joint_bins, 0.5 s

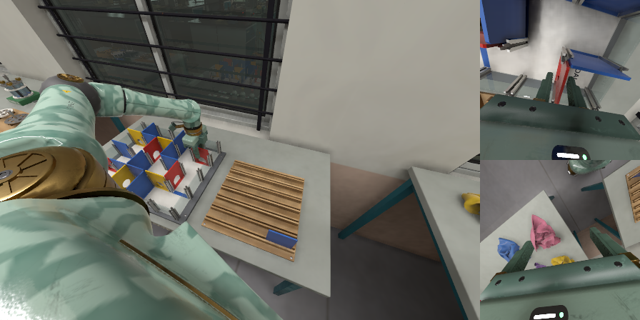R joints 115 -20 68 97 3 154 30, 403 -412 461, 0 0 -100, 0 100 0, 110. L joints 95 79 -116 91 109 -73 -38, 405 522 74, 0 1 -100, 94 35 0, 28. Torso joints 325. Base. Head 41 48. Camera 131 52 592, 51 44 -74, 65 -76 0

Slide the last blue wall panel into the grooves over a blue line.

128 128 128 128 128 128 128 255 141 137 137 138 137 101 138 65 128 128 128 128 128 128
